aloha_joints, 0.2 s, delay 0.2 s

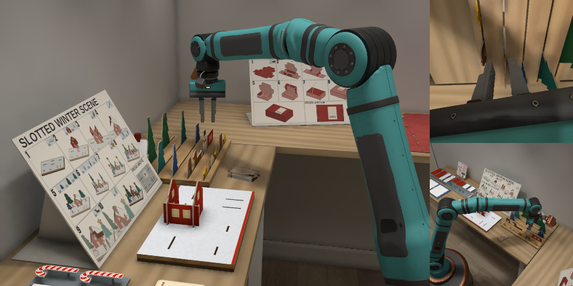R joints 27 18 81 0 80 37, 751 -360 125, 0 -1 -100, 90 43 0, 22. Base. Camera 104 933 548, 41 -85 -33, -90 -43 0
[0.478, 0.308, 1.418, -0.009, 1.402, 0.653, 0.20, 0.000, 0.000, 0.000]

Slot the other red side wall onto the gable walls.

[0.537, 0.409, 1.333, 0.000, 1.395, 0.780, 0.20, 0.000, 0.000, 0.000]
